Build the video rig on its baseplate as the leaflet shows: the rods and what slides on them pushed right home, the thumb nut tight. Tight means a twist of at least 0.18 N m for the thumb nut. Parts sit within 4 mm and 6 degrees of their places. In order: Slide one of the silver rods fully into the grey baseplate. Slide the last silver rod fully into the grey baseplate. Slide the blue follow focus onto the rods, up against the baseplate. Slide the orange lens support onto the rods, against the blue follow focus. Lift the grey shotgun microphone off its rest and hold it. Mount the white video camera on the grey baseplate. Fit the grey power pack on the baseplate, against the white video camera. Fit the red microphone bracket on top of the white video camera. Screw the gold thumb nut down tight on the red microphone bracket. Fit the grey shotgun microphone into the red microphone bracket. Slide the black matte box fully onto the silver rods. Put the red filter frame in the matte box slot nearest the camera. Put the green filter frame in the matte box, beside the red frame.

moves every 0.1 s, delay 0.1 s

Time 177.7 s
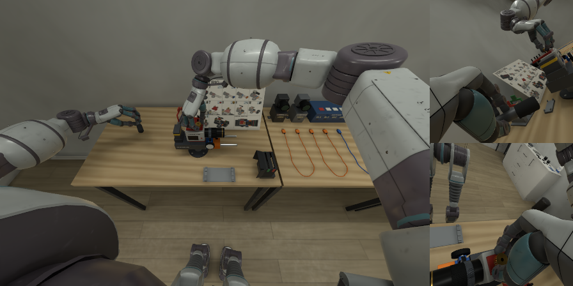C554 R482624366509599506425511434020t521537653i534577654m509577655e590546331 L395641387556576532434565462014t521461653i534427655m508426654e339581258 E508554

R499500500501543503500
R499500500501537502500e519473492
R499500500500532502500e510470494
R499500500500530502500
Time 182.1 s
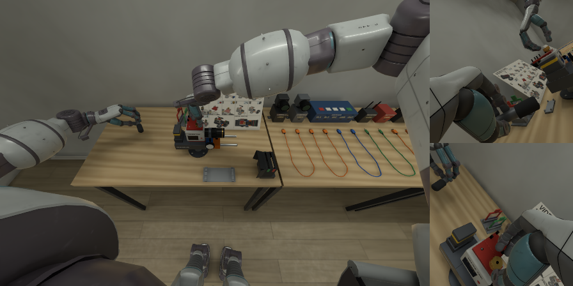C554 R482619366506600493454509588036t521530653i533586654m509586654e598524327 L395641387556576532434565462014t521461653i534427655m508426654e339581258 E508554

R500499501499466501500
R500500501499470501500
R500501501499471501500
R500500502500471501500
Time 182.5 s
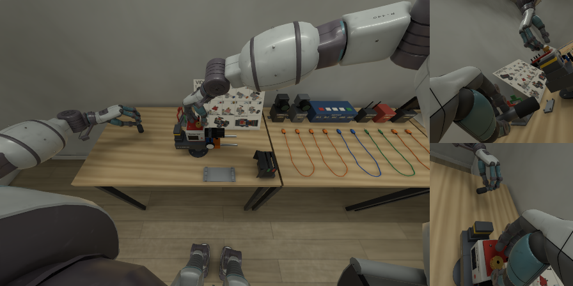C554 R483619366508600496417509556036t521530653i533586654m509586654e602519325 L396642387556576532434565462014t521461653i534427655m508426654e340581259 E508554

R500503502500472501500
R499505501499472500500e507543503
R499506500499472500500e507559503
R501507500499471499500e502561502
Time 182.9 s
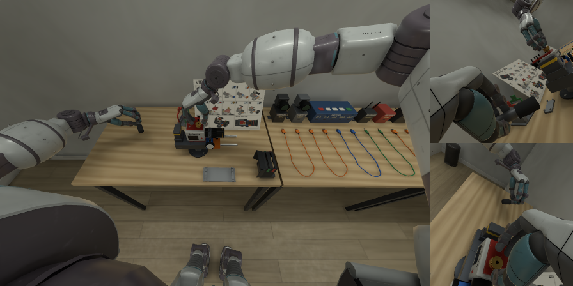C554 R482620367509600499402509516036t521530653i533586654m509586654e604528325 L396642387556576532434564462014t521461653i534427655m508426654e339581259 E508554

R501507501500471499500
R499507500500479500500
R499507500500491500500
R500505500
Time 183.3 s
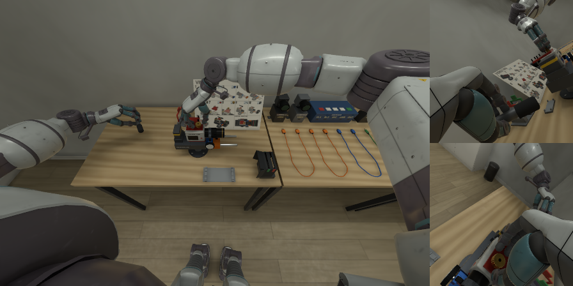C554 R482623367508600502402508482036t521530653i533586654m509586654e603547326 L396641387556576532434564462014t521461653i534427655m508426654e339581258 E508554

R500504499
hold
hold
hold
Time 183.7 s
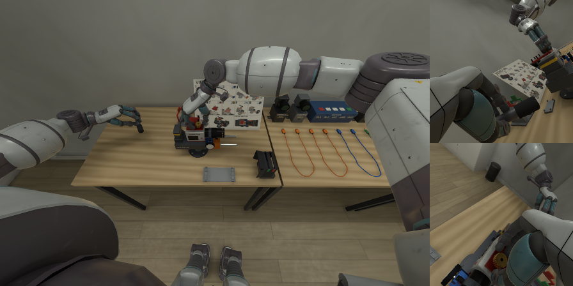C554 R482624367508600502402509482036t521530653i533586654m509586654e602549326 L396642387556576532434565462014t521461653i534427655m508426654e339581258 E508554

Li498510497m500509496
hold
Rt501503500i500496500m500496500
R501500500t501504500m500495500
Ri500495500m500495500
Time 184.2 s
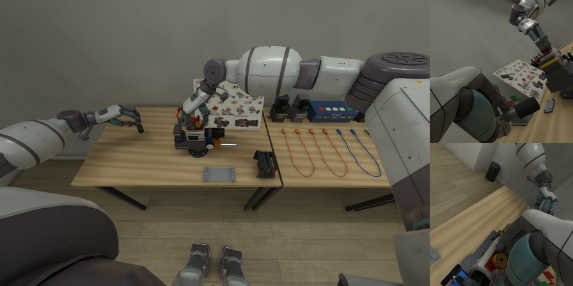C554 R482624367508600502402509482034t521531653i533585654m509585654e603548326 L396642387556576532434565462014t521461653i534427655m509426654e339581258 E508554

Rt500503500i500495500m500495500
Rt500503500i500495500m500495500
Ri500495500m500495500
Rt500503500i500501500m500495500
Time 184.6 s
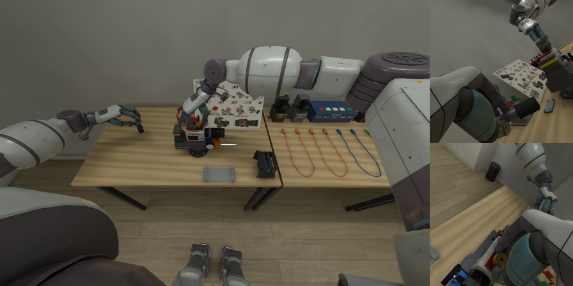C554 R482624367508600502402509482023t522535653i534579655m509578655e603548326 L396642387556576532434565462014t521461653i534427655m509426654e339581258 E508554

Rt500501500i500498500m500499500
Rt501513497i499493498m500495497
Rt502521494i498488496m499491495
hold
R500500500500504500500t502520494i498489496m499490496
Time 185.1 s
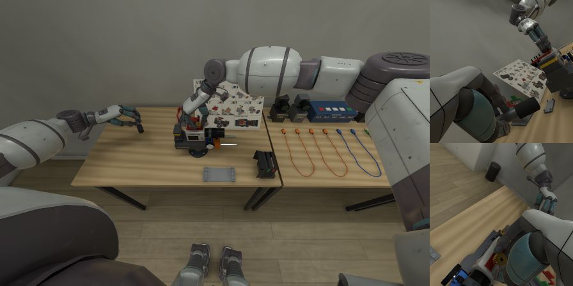C554 R482624367508600502402509482019t522537653i534577655m509576654e603549326 L396642387556576532434565462014t521461653i534427655m509426654e339581258 E508554

R500499500500509500500
R500499500500516500500i499489497m500491497
R500500501500522500500e508482497
R501499501500525501500t505522493i498488496m500491496
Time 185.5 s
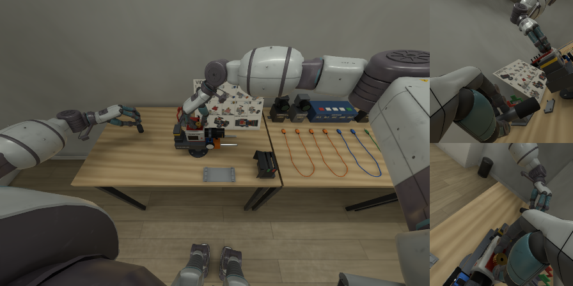C554 R482624366509600501401509495017t520538653i534576654m508575654e604547325 L396642387556576532434565462014t521461653i534427655m509426654e339581258 E508554

R500500501500526501500t507525492i497487496m500489495
R500500500500526500500t509528490i497486495m499487494
R500500500501526500500e501483499
R500500501501523501500t511528490
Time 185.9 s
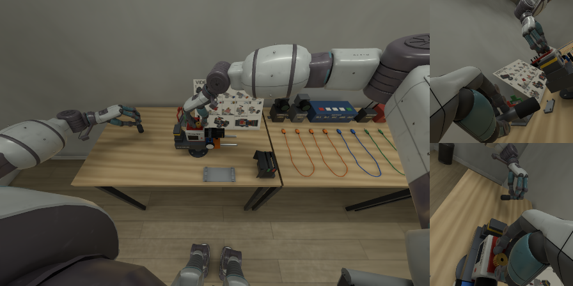C554 R482624367508600497405509531017t516538652i535575654m509575654e607539325 L396642387556576532434565462014t521461653i534427655m509426654e339581259 E508554

R500499501500519501500t512528490i496486495
R500500501500512500500
hold
Rt514528490i496485494m500490496
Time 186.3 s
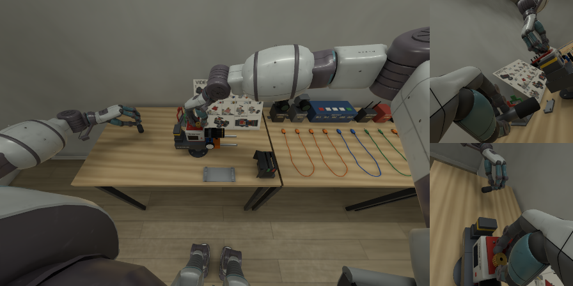C554 R482624367507600496417508555015t516539652i535576654m508573653e607537324 L396642387556576532434565462014t521461653i534427655m509426654e339581259 E508554

hold
Rt513525492i497486495m500492497
R500499500t506512497i499493498m500496498
Rt499500500i500499500m499500500e498495501
Ri499500500
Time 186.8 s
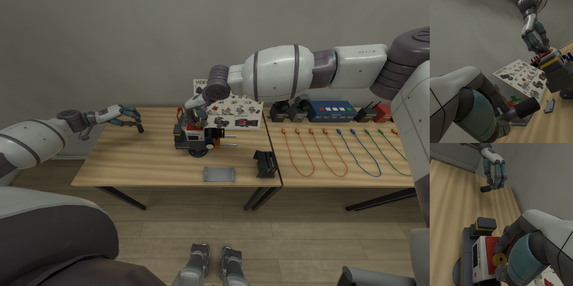C554 R483624367507600496417508555016t516538652i535576654m508573653e607537324 L396642387556576532434564462014t521461653i534427655m509426654e339581259 E508554

Rt500499500i500501500m500501500
hold
Rt501499500i500502500m500502500
Rt502495500i499506500m500507500
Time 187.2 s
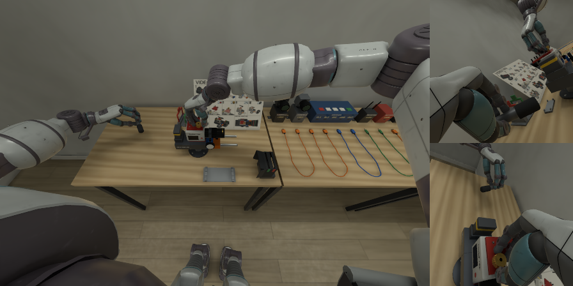C554 R483624367507600496417508556020t515536653i535578655m508574654e607536324 L396642387556576532434565462014t521461653i534427655m509426654e339581258 E508554

Rt505495500i499507499m501510500
Rt505497501i499504500m501507501
R500497499 L502499500
R500489499t502497500i500503500m500504500 L507496500499498502500
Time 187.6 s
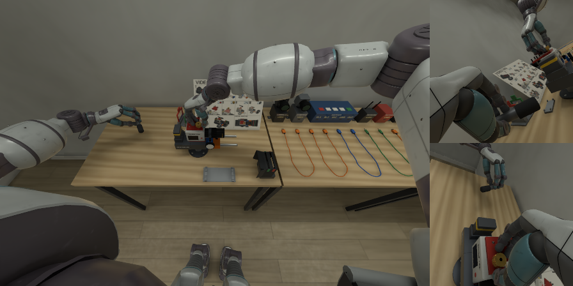C554 R483624367507600496417508556032t519531653i534584654m509583654e607536324 L396642387556576532434565462014t521461653i534427655m509426654e339581258 E508554

R502480500500499500500t501494500i500506500m500507500 L514491499498495504500e494488491
R505473498500497500500t501491500i500509500m500510500 L522485497496491506500e491482486
R510473495500493500500t500490500i500510500m500511500 L530481496495488507500e490476489
R516481492500488500500t500489500i500511500m500511500 L536476496494486509500e488460496
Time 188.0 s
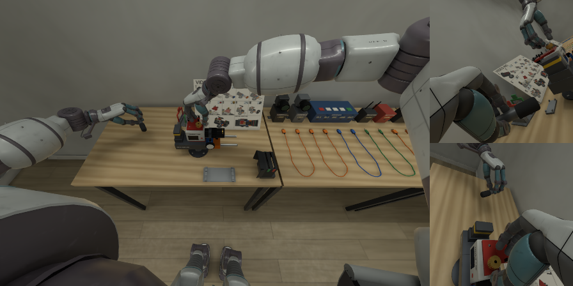C554 R484617367507600496416508554045t521526653i534591655m509591654e609531323 L401639387549580533433559455014t521461653i534427655m509426654e337577255 E508554

R520488491500485500500t500489500i500511500m500510500 L539475497493486509500e489449506
R519495493500487501500t500489500i500511500m500510500 L531480498495489506500e493456510
R515499496500490501500t500489500i500510500m500511500 L519487499497493503500e497470509
R511501496499492500500t500489500i500510500m500511500 L512492499497495502500e499481507
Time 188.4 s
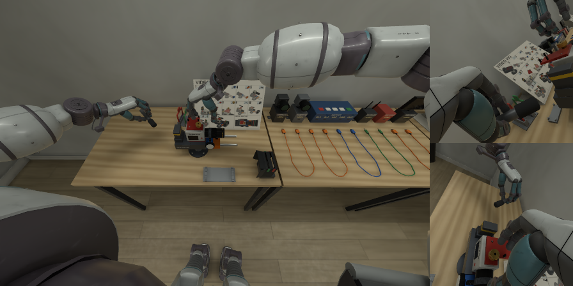C554 R490610363507600499408507538072t521512653i534605655m509604654e616529319 L414630386533589533437546438014t521461653i534427655m509426654e333559257 E508554

R510499495499492500500t500489500i500510500m500511500 L510491500497495502500
R510500494500492500500t500489500i500511500m500510500 L511492498497495502500
R512501495500492500500t500489500i500511500m500510500 L513491498498496502500t502486496i499508497m499508497
R513500495500491500500t501490499m500511500 L514491499498496503500t501489497i499507497m499506497
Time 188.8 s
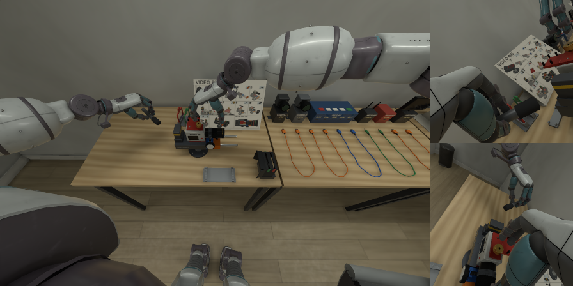C554 R496611361507600499404507526101t521497653i534619655m509619654e621532316 L420627385527591531440541431014t521461653i534427655m509426654e333552259 E508554

R513501495499490500500t501493499i500504500m500508500 L515491499496495503500t501488496
R516503493499488500500i500504499 L518489499495493503500t501488497i499506498e502504507
R520505492500486500500t500498499 L521488499494491503500t502485496i499507498e504509510
R522507491500485500500 L523486499494491504500t502486496i499506498m500505498
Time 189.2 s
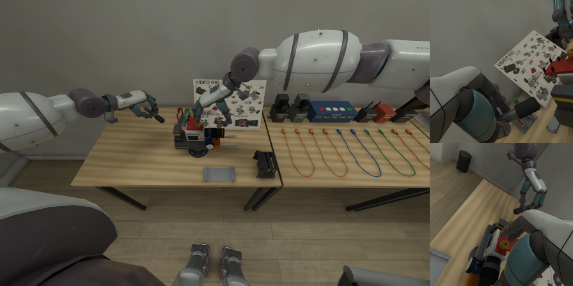C554 R501611359506600500401506511119t522487652i534628654m509630654e626535313 L426623384521594528444535425014t521462653i534428654m508427654e333553261 E508554

R523506491500483500500 L525486499494490504500t502484496i499507498m500506498
R529512487499479500500 L532486499491487505500t502482495i499508497m500507497
R537514486499474500500e517517487 L539483500489484506500i498509497m500508497
R541515485499471501500e516515487 L545483500487482506500i498509497
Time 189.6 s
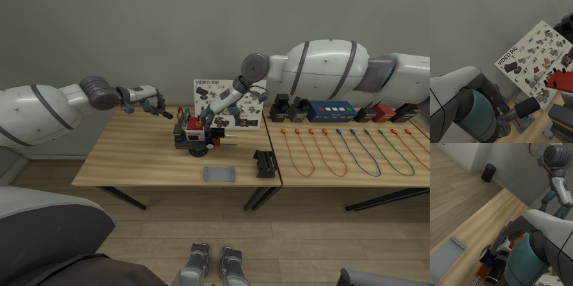C554 R512615355505600502401506484119t522486651i534630654m509630654e632542308 L436618384511597520455523414014t522461653i534427655m509426654e337564269 E508554

R543516483499469500500e513514488 L549486500485481505500
R544517482499468500500e510512489 L550489499484481505500
R545517482498467500500e508509490 L550492499484481504500
R546518481498467499500e507508491 L545498498485483503500
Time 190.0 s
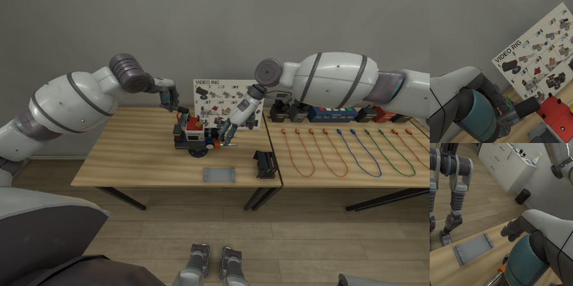C554 R529621347502600504418504442119t522486651i534630654m509630654e638548301 L455611382501600501480501402014t522461653i534428655m509426654e355584293 E508554

R546518481498466499500e507506492 L537502499488486502500
R546518480498466499500e507504493 L527507499491489501500
R546518480498466498500e507502493 L518514498493493500500
R542518482499469498500e506502493 L510517499496496500500
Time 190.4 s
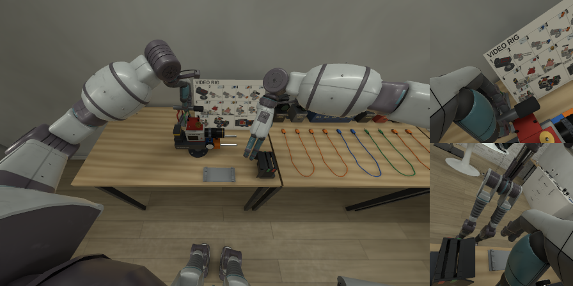C554 R549629339498600502456501410119t522486651i534630654m509630654e642551297 L471612381500599483502483401014t522461653i534428655m509426654e375592311 E508554

R536518485499473498500e505502494 L505515499t501488497i499506498m499505498
R528519489499479498500e502503497 L502512499
R518518493499487498500 L501507500499500500500
R509513497500494498500
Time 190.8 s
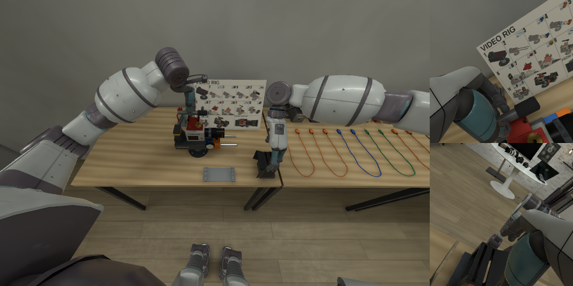C554 R564636332498600500494500400119t522486651i534630654m509630654e645553294 L474618381501598480505480402014t522462653i534427655m508426654e379595312 E508554

R503507499500498498500
hold
hold
hold
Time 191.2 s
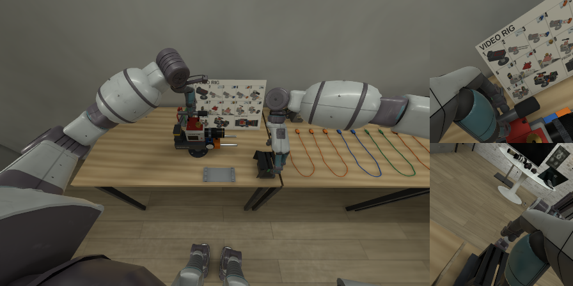C554 R567640331499600500500500400119t522486651i534630654m509630654e645554293 L474618381501598479506479402014t522462653i534427655m508426654e379595312 E508554

hold
hold
L504505499500501500500
L506510498500502500500
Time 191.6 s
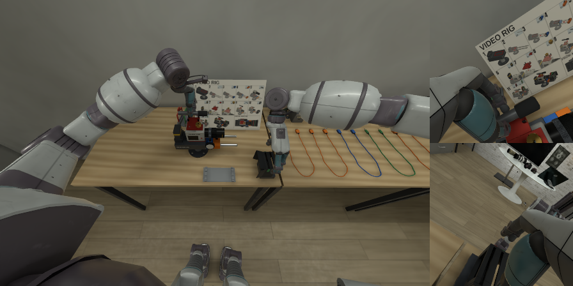C554 R567640331500600500500500400119t522486651i534630654m509630654e645554294 L474618381501598479505479402014t522462653i534427655m508426654e379596312 E508554

L505512498
L502511499
L500510500
L500509500
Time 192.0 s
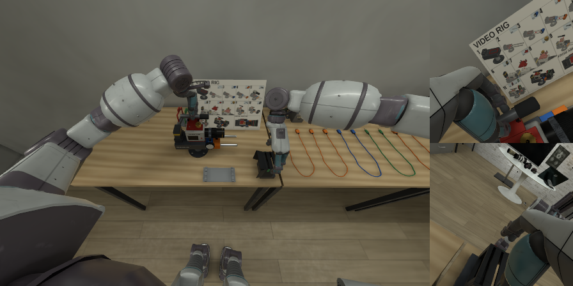C554 R567640331500600500500500400119t522486651i534630654m509630654e645554294 L476623380501598479504479402014t522462653i534427655m508426654e380598311 E508554

hold
L500502500
hold
hold
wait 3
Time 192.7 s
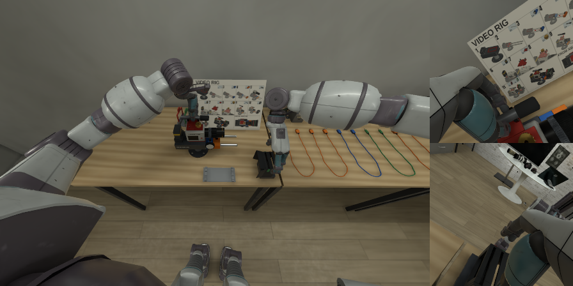C554 R567640331500600500500500400119t522486651i534630654m509630654e645554294 L476625380501598479504479402014t522462653i534428655m508426654e380598311 E508554

Lt500491498i499504499m500503499
L500499500t500498500i500501500m500501500
Lt500501500i500499500m500499500
hold
Li500499500m500499500
Lt500501500i500499500m500499500
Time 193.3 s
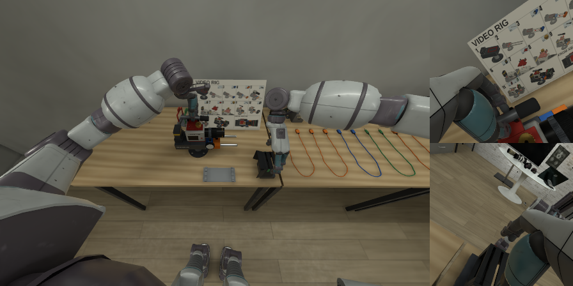C554 R567640331500600500500500400119t522486651i534630654m509630654e645554294 L476625380501598479504479402018t521464654i534426655m508425654e380598311 E508554

Lt500504500i500496500m500496500
Lt500506500i500491500m500492500
Lt500500499i500495500m500497500
Lt500492500i500506500m501505500
